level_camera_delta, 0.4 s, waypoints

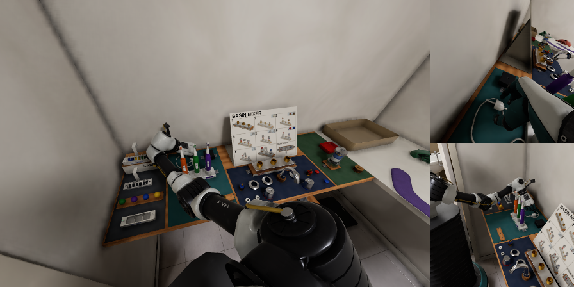R -146 580 599, -8 94 33, 97 0 24, 22, tips 15 21 124, 16 72 126, 6 43 74, -10 40 66, -22 39 60. Base. Head -44 39. Camera 636, 1 64 77, 100 -1 0

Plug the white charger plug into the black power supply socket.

R508509502503501501500t500501500i500499500m500500499r500500500l500500499 B500500500 E501500
